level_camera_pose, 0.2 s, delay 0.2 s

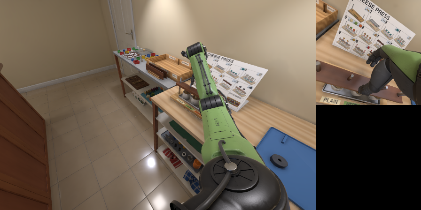R 248 380 658, -6 100 1, 88 5 48, 66, tips 15 6 125, 23 88 126, 6 87 126, -10 40 66. Base. Head -38 41. Camera 1431, 0 66 75, 100 0 0
R562595414494600501588505548066t500500500i500500500m500500500r500500500 B500500500 E500500

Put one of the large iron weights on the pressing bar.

R562595415494600501588505548066m500501500 B499500439 E501500
